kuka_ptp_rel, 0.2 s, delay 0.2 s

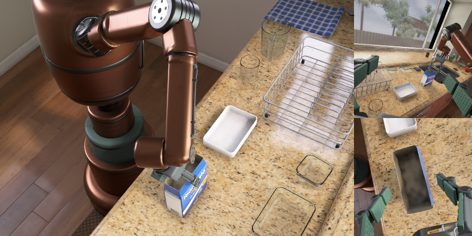R joints 125 61 121 92 -121 -77 24, 239 -661 185, 27 28 -92, 71 -70 0, 104. L joints 49 38 -1 105 -68 70 -28, 497 50 496, 8 -99 -7, -100 -8 3, 138. Torso joints 481. Camera 171 -1299 1235, 7 63 -77, 98 -19 -6

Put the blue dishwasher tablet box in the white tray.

R: PTP_REL {A1 -0.81, A2 0.03, A3 1.35, A4 0.29, A5 0.55, A6 0.98, A7 -0.22}
L: PTP_REL {A1 0.07, A2 -0.01, A3 -0.03, A4 -0.08, A5 -0.01, A6 0.01, A7 -0.01}
